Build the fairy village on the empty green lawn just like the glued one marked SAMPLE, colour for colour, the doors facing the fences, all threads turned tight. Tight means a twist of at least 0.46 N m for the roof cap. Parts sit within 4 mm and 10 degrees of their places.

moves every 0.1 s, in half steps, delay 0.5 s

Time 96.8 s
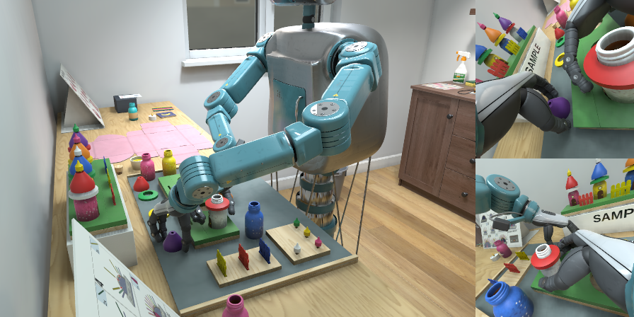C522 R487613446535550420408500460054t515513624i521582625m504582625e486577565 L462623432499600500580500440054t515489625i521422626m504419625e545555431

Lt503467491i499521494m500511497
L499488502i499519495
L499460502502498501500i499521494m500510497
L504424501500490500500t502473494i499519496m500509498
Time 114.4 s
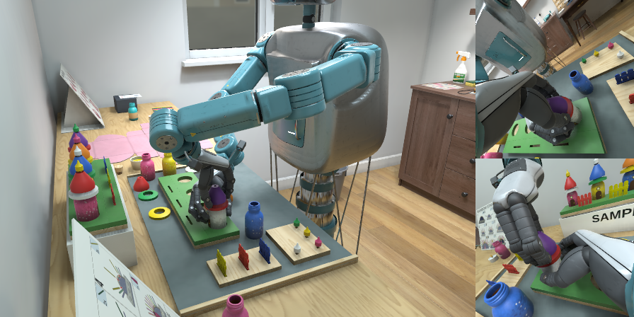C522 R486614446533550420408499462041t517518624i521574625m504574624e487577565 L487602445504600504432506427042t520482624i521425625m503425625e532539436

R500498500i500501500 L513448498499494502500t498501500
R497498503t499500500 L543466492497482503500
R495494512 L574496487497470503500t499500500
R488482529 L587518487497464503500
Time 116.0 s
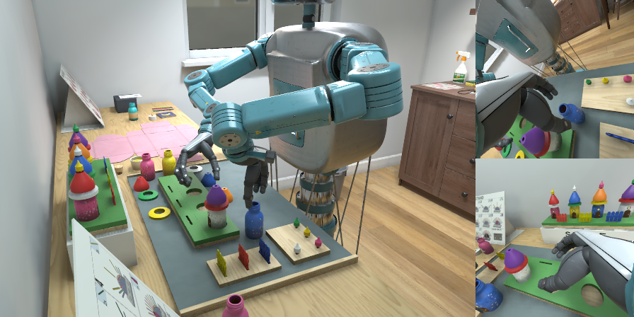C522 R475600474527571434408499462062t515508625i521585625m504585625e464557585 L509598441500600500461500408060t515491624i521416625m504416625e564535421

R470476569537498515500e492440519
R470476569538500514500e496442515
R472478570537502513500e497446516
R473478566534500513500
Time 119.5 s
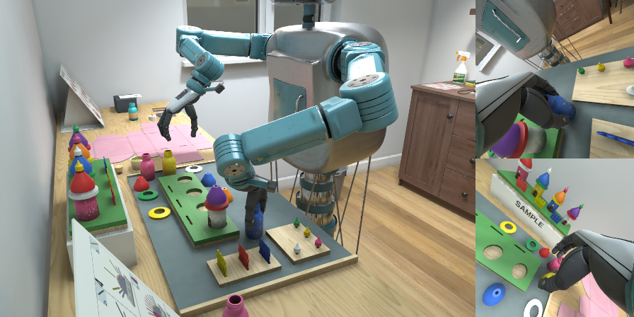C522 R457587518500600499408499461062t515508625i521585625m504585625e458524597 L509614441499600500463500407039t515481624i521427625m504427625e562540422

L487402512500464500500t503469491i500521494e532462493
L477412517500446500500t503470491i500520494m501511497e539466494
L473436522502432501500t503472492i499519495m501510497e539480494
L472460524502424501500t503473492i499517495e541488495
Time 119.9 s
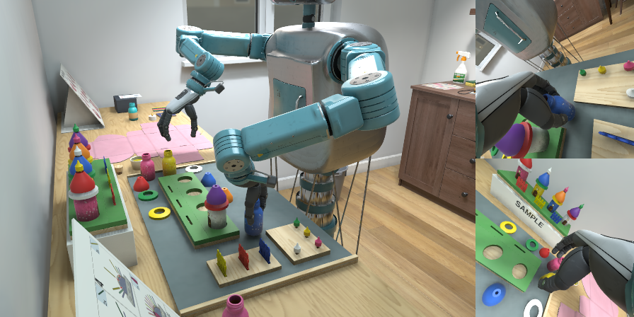C522 R457587518500600499408499461062t515508625i521585625m504585625e458524597 L509608441500600500464500407036t515479624i521428625m503428625e564537421

L472480524503422500500t503474493m500509497
L469488524502422501500t503475494i499516496
L469492524502422501500
L469494524502422501500
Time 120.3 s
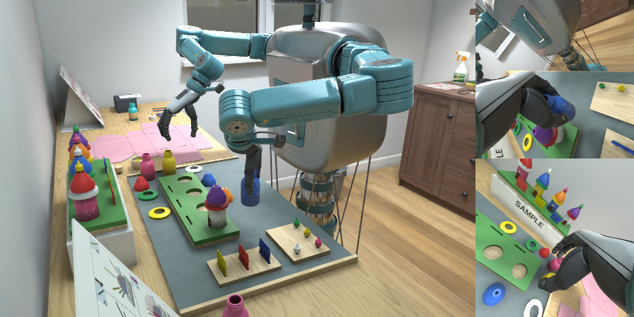C522 R457587518500600499408499461062t515508625i521585625m504585625e458525597 L506589444499600499493499400036t515480624i522429625m504428625e571531420

L469494524502422501500
L471494525500422503500
L471494525499422502500e497484500
L470494527502422501500t503474493i499517496
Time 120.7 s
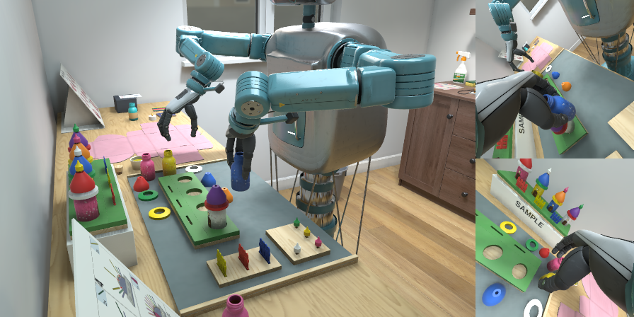C522 R457586518500600499408499461062t515508625i521585625m504585625e458525597 L500584449499600499547499412037t515480624i521429625m504428625e579530419

L468492525502422501500
L468494525502420501500
L468494525502420501500
L469494524499420502500e412478514
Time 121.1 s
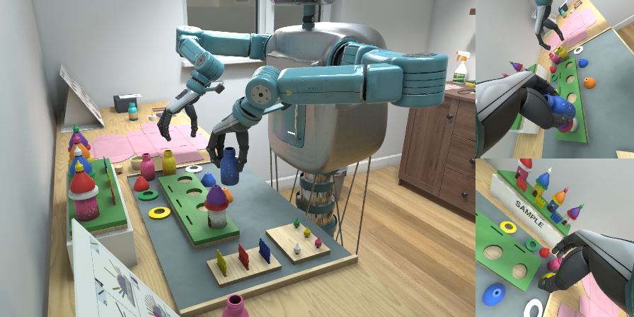C522 R457587518500600499408499461062t515508625i521585625m504585625e458524597 L494583454500600499587500450037t515480624i521429625m504428625e581528419

L469496524499422502500
L468504525500422500500
L469530524500424500500
L472558524500428500500e395522547
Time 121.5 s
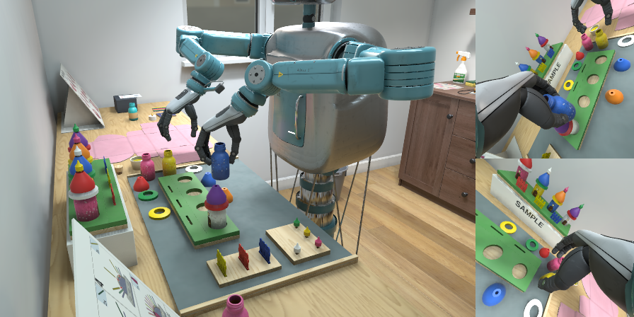C522 R457587518500600499408499461062t515508625i521585625m504585625e458524597 L487582459500600499600500504037t516480624i521428626m504428625e570526420

L480580517500444500500e417536542
L488592511500466500500e446546530
L495582503500484500500e470542517
L499562502t501474493
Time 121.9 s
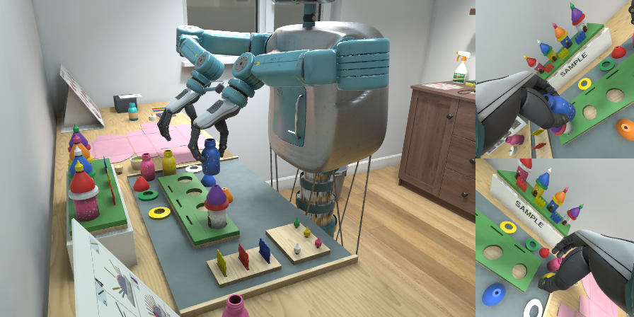C522 R457587518500600499408499461062t515508625i521585625m504585625e458524597 L481582464500600499583500556037t516480624i521428626m504428625e548524427

L500536500
L502514501
hold
L500500500
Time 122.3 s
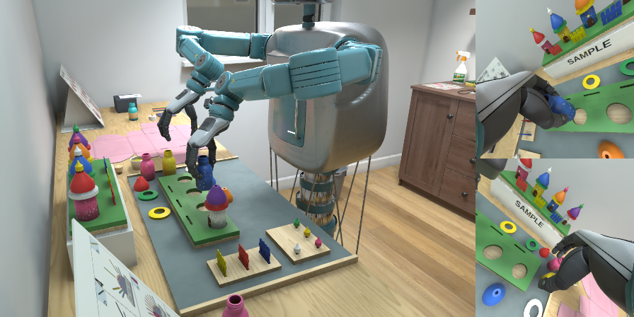C522 R457587518500600499408499461062t515508625i521585625m504585625e458525597 L477599467501600499559500581037t516480624i521428626m504428625e535532433

hold
hold
L498504499503500503500
L500510497505500504500
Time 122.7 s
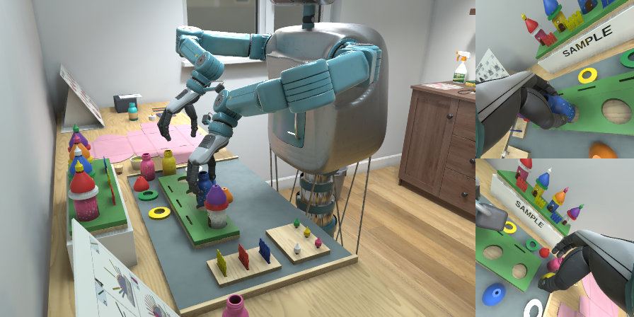C522 R457586518500600499408499461062t515508625i521585625m504585625e457525597 L477605467500600499558501581037t515480624i521429626m504428625e535535434

L501510498
L500508500
L499506502
L500506500
L500504500
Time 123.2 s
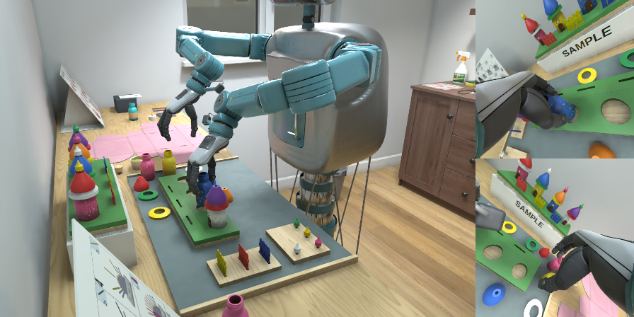C522 R457587518500600499408499461062t515508625i521585625m504585625e457525597 L477606467499600501558500581037t515480624i521429626m504428625e536535433

L500504500
L500506500
L500508500
L500508500
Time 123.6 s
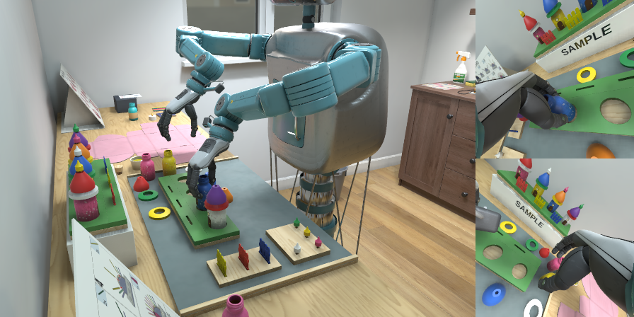C522 R457587518500600499408499461062t515508625i521585625m504585625e457525597 L477608467499600501558500581037t515480624i521429626m504428625e536536433

L500506500
L500506500
L500508500
hold
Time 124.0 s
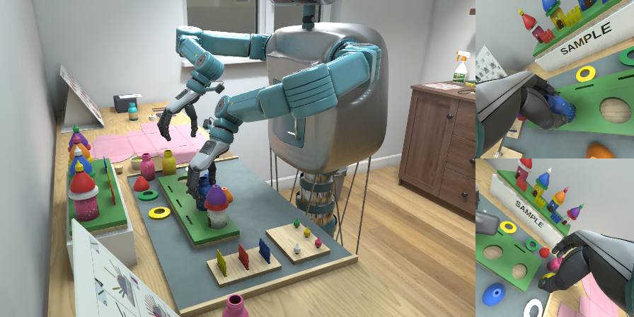C522 R457587518500600499408499461062t515508625i521585625m504585625e457525597 L477609467499600501558500581037t515480624i521429626m504428625e536537433

hold
hold
Lt501487497i500509498m501504499
L500500500t499500500i500501500m500501500
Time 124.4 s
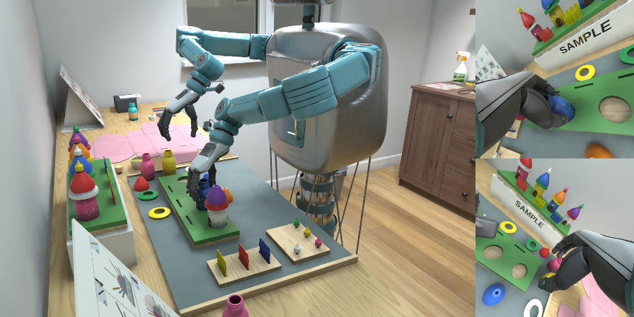C522 R457587518500600499408499461062t515508625i521585625m504585625e457525597 L477611467499600501558500581037t515480624i521429626m504428625e535538434

Lt500501500i500499500m500499500
Lt500501500i500498500m500498500
Lt500501500i500498500m500498500
L500498500t500502500i500497500m500497500
L500496500t500507500i500492500m500492500
L500488500t501509500i500489500m500490500
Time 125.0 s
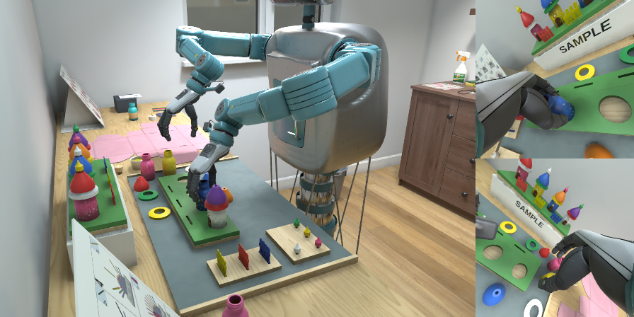C522 R457587518500600499408499461062t515508625i521585625m504585625e457525597 L477611467499600501558500581039t514482624i521428626m504428625e535538434

L500468500
L500444500500502500500e508466494
L497422500500508500500t500501500e512452492
L490412499500518500500e516448490
L477436499500540500500e526462485
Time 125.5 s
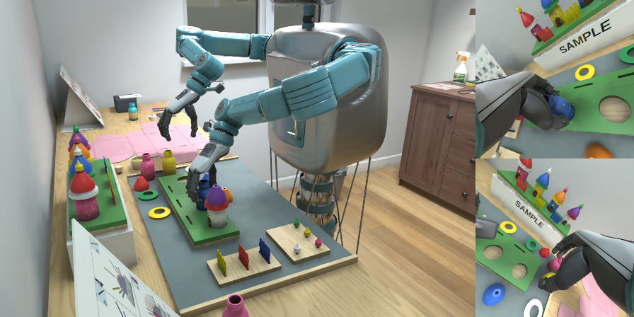C522 R457587518500600499408499461062t515508625i521585625m504585625e457525597 L477610467499600501558500581051t514487625i521421626m504421625e536538433

L465470501500562500500e530482483
L457498501500572500500e530496483
L457510501499574502500e524504487
L456516499499576502500e519506490
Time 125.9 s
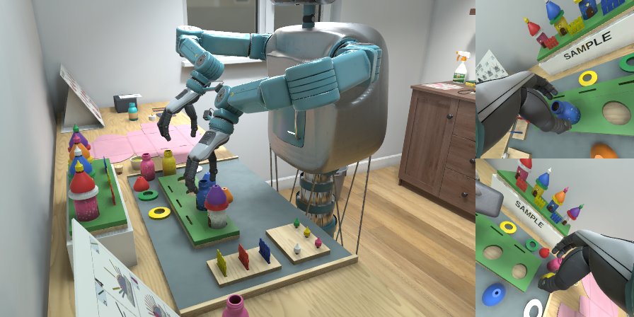C522 R457586518500600499408499461062t515508625i521585625m504585625e457525597 L477598467498600501561500579062t515492624i521415626m504415625e538529432

L459518499500576500500e510504495
L459518499500576500500
L459516499500574500500
L459516499500570500500
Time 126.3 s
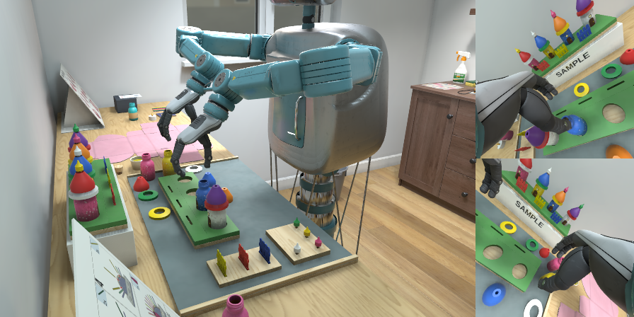C522 R457586518500600499408499461062t515508625i521585625m504585625e458524597 L469592468500600501589500546062t515492624i521415626m504415625e544527428

L459514499499568502500
L459516499500566503500e468548520
L460518500500568503500e461566527
L465534501499564502500
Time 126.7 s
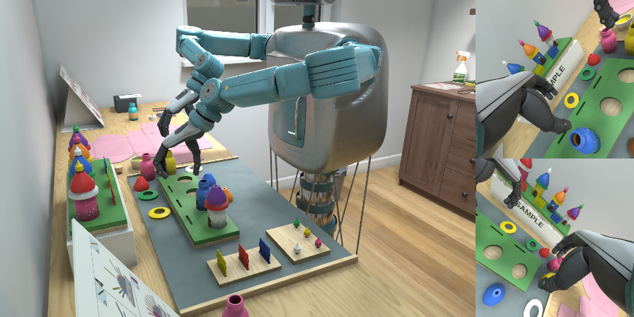C522 R457587518500600499408499461062t515508625i521585625m504585625e458525597 L461596468501600500600499493062t515492625i521415626m504415625e544527429

L470556501499556502500
L480566502499538502500
L492560501499520502500
L497538500
